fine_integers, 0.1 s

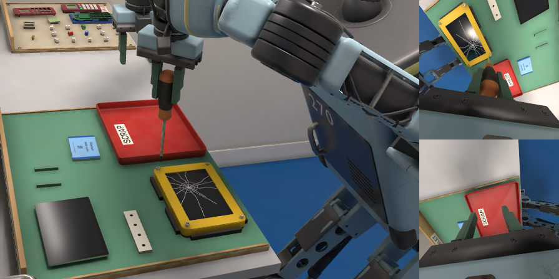R 418 -374 165, -2 -1 -100, -100 0 2, 56. L 433 -105 211, -1 -1 -100, 77 -64 -1, 29. Base. Camera 758 813 708, -36 -78 -52, -93 35 13
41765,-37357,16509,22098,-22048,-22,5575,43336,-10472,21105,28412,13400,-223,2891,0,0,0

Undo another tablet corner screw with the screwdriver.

41748,-37354,16484,22101,-22048,-14,5575,42539,-10386,21082,30793,6124,-253,0,-8,6,0
